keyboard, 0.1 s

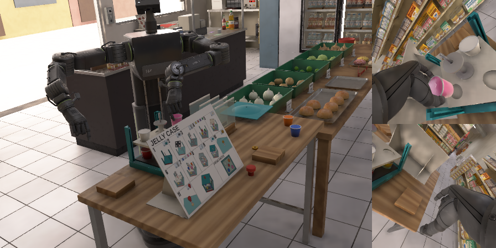R -445 535 1294, 0 100 0, 76 0 -65, 47, tips 13 -2 104, 13 80 105, 5 36 62, -8 34 55, -18 33 50. L -88 548 1474, 17 98 -4, 27 -1 96, 30, tips 12 -10 104, 13 -67 105, 5 -38 53, -9 -36 47, -18 -35 43. Base. Camera 763, -3 37 93, 100 8 0

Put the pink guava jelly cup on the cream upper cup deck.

L> f6 x15
